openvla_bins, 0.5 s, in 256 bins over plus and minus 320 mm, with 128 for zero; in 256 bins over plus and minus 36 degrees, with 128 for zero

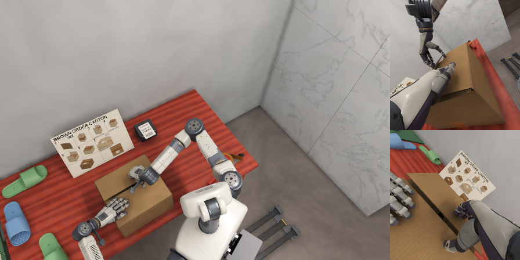R -310 278 1600, -2 56 83, -76 -55 35, 69, tips 15 4 124, 21 87 126, 4 88 126, -13 90 122, -27 90 109. L -410 461 1553, 18 33 93, -62 77 -15, 26, tips 56 -104 75, 26 -140 101, 5 -150 106, -17 -141 101, -40 -123 85. Base. Camera 1724, 2 -56 -83

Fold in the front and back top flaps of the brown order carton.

132 105 106 130 127 129 186 128 128 128 128 129 128 128 128 128 128 128 128 128 128 128 123 108 98 128 128 128 76 128 128 128 128 127 127 128 126 126 128 127 127 128 128 128 128 128 128
